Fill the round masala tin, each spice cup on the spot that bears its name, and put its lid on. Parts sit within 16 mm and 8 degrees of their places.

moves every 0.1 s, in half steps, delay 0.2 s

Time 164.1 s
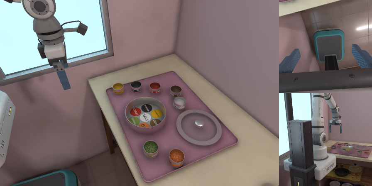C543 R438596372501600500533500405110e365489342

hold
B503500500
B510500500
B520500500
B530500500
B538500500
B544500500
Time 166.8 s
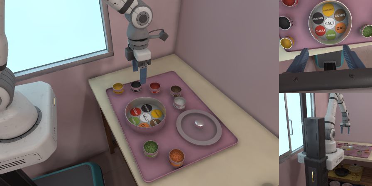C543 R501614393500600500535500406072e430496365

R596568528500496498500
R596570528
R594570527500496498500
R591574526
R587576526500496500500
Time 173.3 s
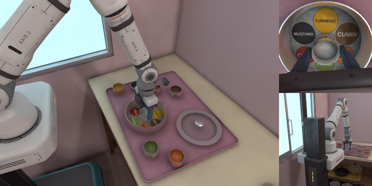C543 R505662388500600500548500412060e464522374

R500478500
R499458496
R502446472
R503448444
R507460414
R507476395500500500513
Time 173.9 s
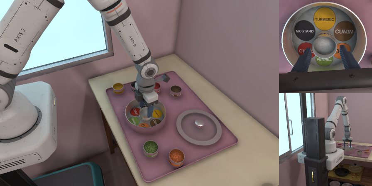C543 R505655387500600500548500412060e460517372

R507490383
R510500382
R510508390
R507516405500500500500
R506522432
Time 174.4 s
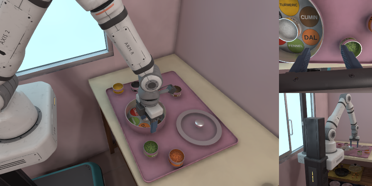C543 R507650360500600500548500412069e458513356

R504524460
R502516482
hold
hold
hold
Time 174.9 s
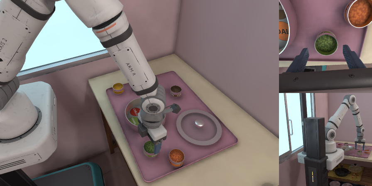C543 R509654345500600500548500412073e462516347

R502514502
R502526500
R502534500
R502532500
R500524500
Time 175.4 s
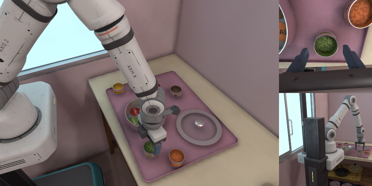C543 R509657345500600500548500413073e464518347

R500514500
R500506500
hold
R500500500
R500500500500500500478
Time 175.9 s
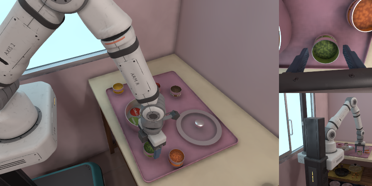C543 R509662345500600500548500412073e467521347

hold
R500502500
hold
hold
hold
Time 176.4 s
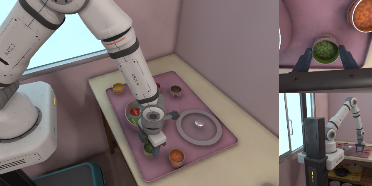C543 R509663345500600500548500412056e467521347

hold
R500500500500500500495
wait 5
R500482500
R500462500
R498442502
R494432509
R485436534500498500500
R471446562500496500500
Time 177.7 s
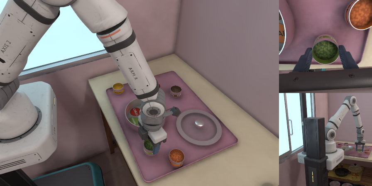C543 R509656345500600500548500412055e463517347

R463464584500494500500
R457476593
R456490597500496502500
R456500597500494502500
R459512590
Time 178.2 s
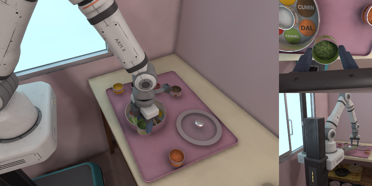C543 R502644361500600500551500414055e452508356

R465518574502496500500
R476522550
R488522528
R496516511
hold
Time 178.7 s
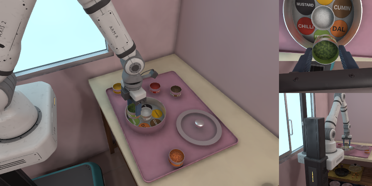C543 R492647381500600500554500416055e449508368

hold
hold
R500504500
R500508502
R500516502
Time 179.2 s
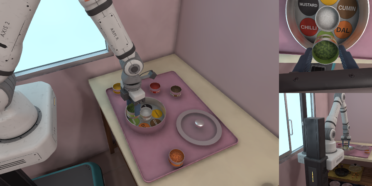C543 R492649383500600500554500416055e451509369

R500524500
R498534500
R500540500
R500540500
R500534500
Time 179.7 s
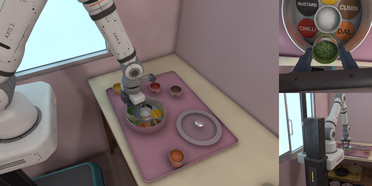C543 R492654383500600500554500416055e454512370

R498522500
R500512500
hold
hold
R500502500500498500510
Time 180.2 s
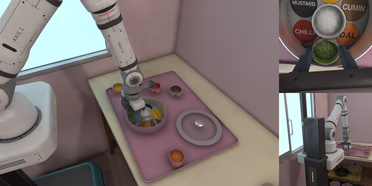C543 R492662383500600500554500416055e459517372

R500502500500498500504
hold
hold
hold
hold
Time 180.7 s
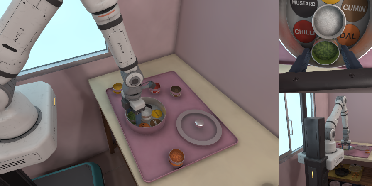C543 R492662383500600500555500416061e460517372

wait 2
R500482500
R501462496
R514450482500494498500
R529450465500488500500
R550462443500480500500
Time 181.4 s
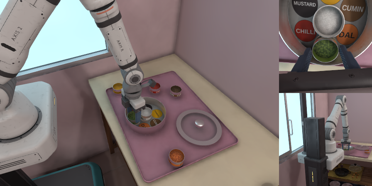C543 R492659383500600500555500416059e457515371

R564474427500476500513
R570486418500474500500
R570492416500474500500
R570496416500474500500
R572500415500476500500
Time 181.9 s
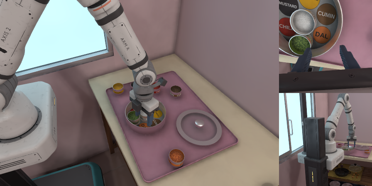C543 R504650368500600500568500427060e457512360

R572504415500476500500
R572508417498474500500
R564512425498476498500
R554516435500480498500
R538520455500486500500
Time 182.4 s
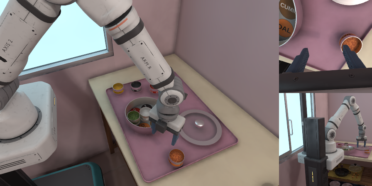C543 R523650347499600500583501444072e465519348

R524518470498490500500
R511512488
R503504496
hold
hold
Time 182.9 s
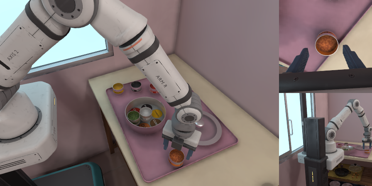C543 R532654336500600500589500454072e471526342

R502512500
R504526499
R502534498
R500532500
R498522500
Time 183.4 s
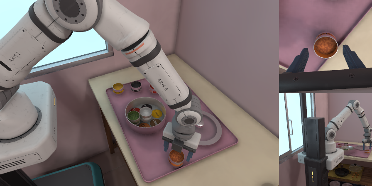C543 R532658336500600500589500454072e472528342

R500516500500498500478
hold
R500504500
hold
hold
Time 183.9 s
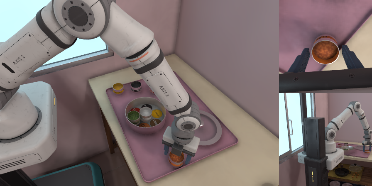C543 R532662336500600500589500455064e475531342

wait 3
R500480500
R500458502
R495436505500496500500
R487430514502490500500
R470436539502478500500
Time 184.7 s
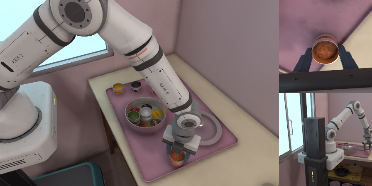C543 R532659336500600500589500455055e473529342

R450450565500468500500
R437466587500464500500
R432480592500462500500
R430492592500462500500
R428500592500462502500
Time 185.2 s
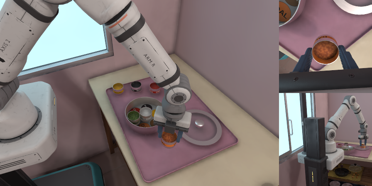C543 R523645348500600500596500474055e462516349

R434508587502464502500
R442518576502468500500
R461522553502476500500
R478522530500484500500
R491516513500492500500
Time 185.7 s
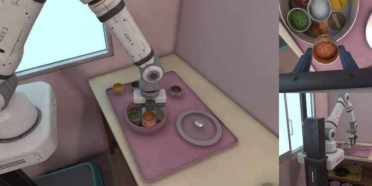C543 R506646370500600500600500506055e455510361

hold
hold
hold
hold
hold
R498502500
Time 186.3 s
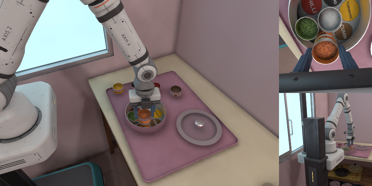C543 R503649374500600500599500513055e456512364

R498508500
R498518500
R500524500
R498534500
R498540500
R496540499
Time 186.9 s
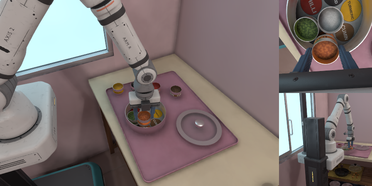C543 R503652374500600500599500513055e458513364

R498534500
R498522500
R500512500
R500504500
hold
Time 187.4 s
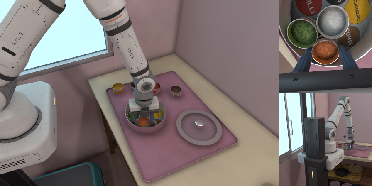C543 R503661374500600500599500513055e463519366

hold
R500502500500500500510
R500502500500500500504
hold
hold
hold
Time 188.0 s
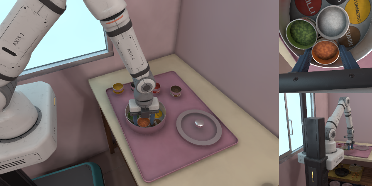C543 R503662374500600500599500513062e464520366

hold
R500482500
R501462504
R506450522
R511452545
R520462573
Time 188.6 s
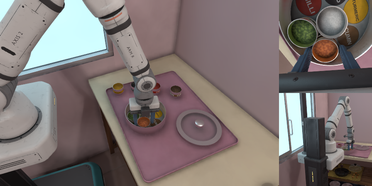C543 R503659374500600500599500513059e462517365

R526474593500500500514
R528486604
R530492606
R529496608
R529500608
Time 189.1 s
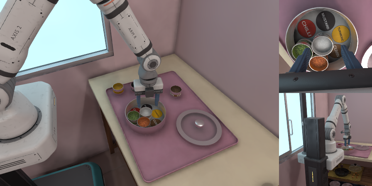C543 R508650393500600500599500513069e457516374

R530504606
R530508604
R526512595
R522516584
R517518558
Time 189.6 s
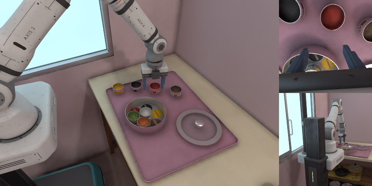C543 R515650420500600500599500513073e460525389

R509520535
R503512515
hold
R500500500
hold
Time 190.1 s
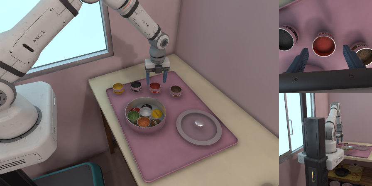C543 R519654434500600500599500513073e462533396

hold
hold
R495512497
R493524494
R493532494
R496530497
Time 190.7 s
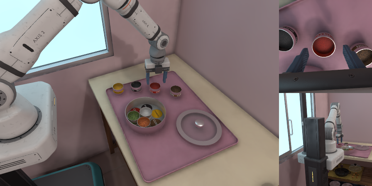C543 R519655434500600500599500513073e462533396

R498524500
R500516500
hold
hold
R500500500500500500478
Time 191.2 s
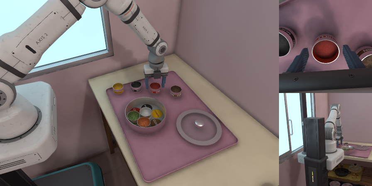C543 R518662433500600500599500513073e464537398

hold
hold
R500500500
hold
hold
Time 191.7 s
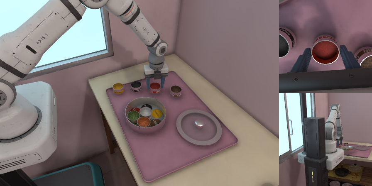C543 R518662433500600500599500513057e464537398

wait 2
R500482500
R498462500
R496440497500496500500
R492432488500490500500
R478434467500482500500
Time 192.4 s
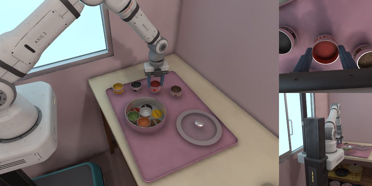C543 R518658433500600500599500513054e463535397

R461446441500474502500
R446462422500468502500
R440476412500466500500
R437492408500464500500
R437500410500464500500
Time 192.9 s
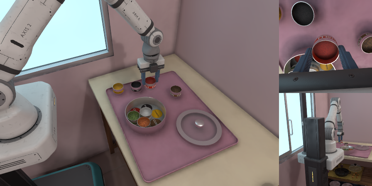C543 R509644420500600500594500533054e455520389

R443510417500468502500
R451516429500472502500
R465522452500480502500
R481522472500486500500
R492516488
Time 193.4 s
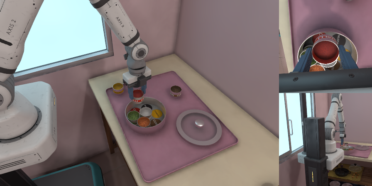C543 R495646400500600501581500558054e449510378

hold
hold
hold
R500502502
R500508502
R500516502
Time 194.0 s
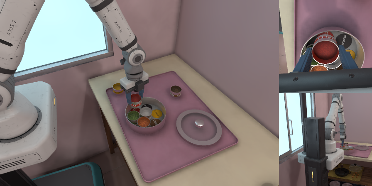C543 R493649397500600500579500562054e450511377

R500524500
R498534498
R498540498
R498540498
R500534500
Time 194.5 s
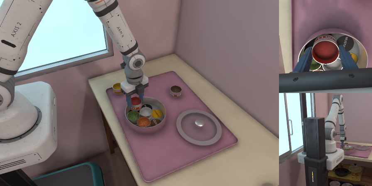C543 R493655398500600500579500562054e453514379

R500522500
R500512500
hold
hold
hold
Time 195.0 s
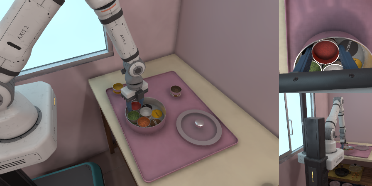C543 R493662397500600500579500562054e458519381

R500500500500500500510
R500500500500500500504
hold
hold
hold
hold
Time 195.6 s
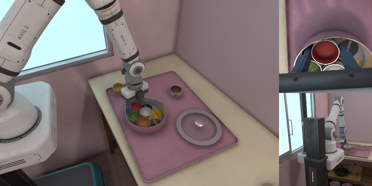C543 R493662397500600500579500562058e458519381

R500482500
R499462504
R500448520498510500500
R499446545498522500500
R501458576500532500500
R501474596500536500514
R501490608500538500500
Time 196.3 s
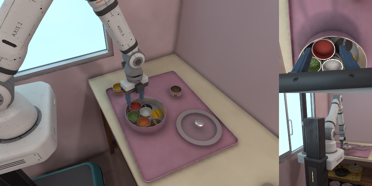C543 R493653402500600500583500556058e452514381

R500502610500538500500
R500510602500536500500
R501516586500532500500
R500522559500524500500
R499522535502516500500
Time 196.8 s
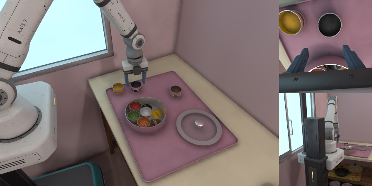C543 R493650425500600500596500529072e449518394

R501514515
hold
R500500500
hold
R498502500
